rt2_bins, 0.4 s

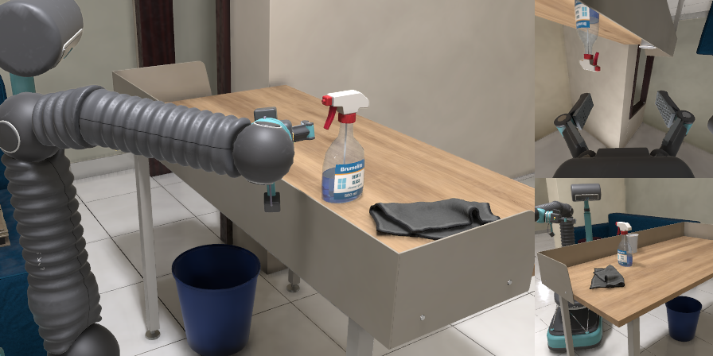R 371 123 982, -5 98 -21, -99 -7 -13, 96. Camera 462 -866 1322, -9 92 -39, 99 10 1

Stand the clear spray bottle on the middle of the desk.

0 136 150 131 100 81 155 0
